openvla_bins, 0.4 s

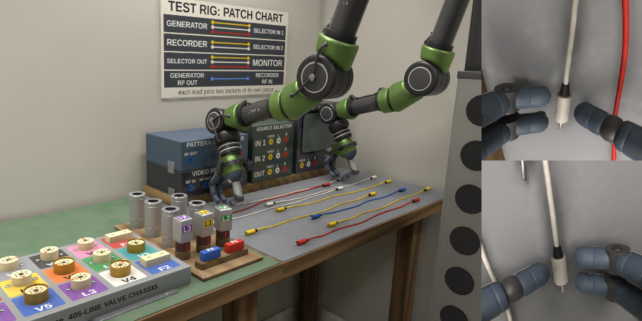R 348 64 1623, -8 93 37, -67 -32 67, 18, tips 0 -18 129, 12 17 131, -12 17 130. L -48 126 1292, -18 94 28, 59 33 -74, 18, tips 0 18 130, 12 -17 131, -12 -17 131. Base. Camera 413, 3 -98 -21

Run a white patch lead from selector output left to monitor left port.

128 138 129 128 128 128 38 128 128 128 128 128 128 128 128 128 129 139 129 128 128 128 37 128 128 128 128 128 128 128 128 128 128 128 128
